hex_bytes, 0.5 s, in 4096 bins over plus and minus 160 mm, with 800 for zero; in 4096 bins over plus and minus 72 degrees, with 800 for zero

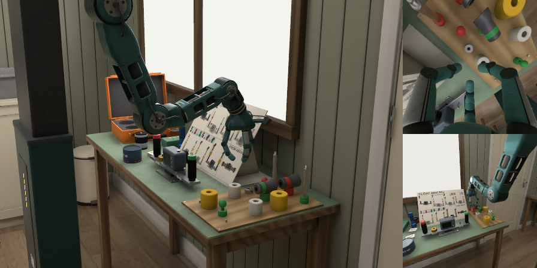R 132 511 1551, 4 99 -13, -69 -7 -72, 37, tips 0 -27 152, 23 13 152, -23 13 152. Base. Camera 635, 0 27 96, 100 0 0

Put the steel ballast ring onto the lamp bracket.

91179BA327D97F68A4BEF800800800800800800800800800800800800
